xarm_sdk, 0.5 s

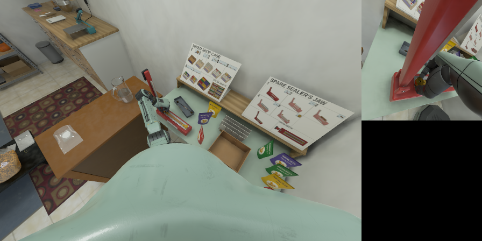R 696 57 836, 0 0 -100, 19 -98 0, 13, tips 16 33 148, 21 78 150, 8 54 76, -13 51 67. Camera 97 -8 1644, 51 -6 -86, -12 -99 0
arm.set_servo_cartesian([696.4, 57.2, 836.1, 179.8, -0.1, 11.1])
arm.set_gripper_position(99)
arm.move_thumb(16.3, 33.3, 148.4)
arm.move_index(21.1, 78.0, 150.0)
arm.move_middle(8.3, 53.8, 75.9)
arm.move_ring(-13.3, 51.2, 67.2)

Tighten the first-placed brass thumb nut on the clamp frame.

arm.set_servo_cartesian([696.2, 57.2, 836.1, 179.8, -0.1, 11.1])
arm.set_gripper_position(194)
arm.move_thumb(18.7, 25.0, 148.4)
arm.move_index(19.5, 88.0, 149.8)
arm.move_middle(8.3, 53.1, 86.6)
arm.move_ring(-13.2, 48.8, 77.7)
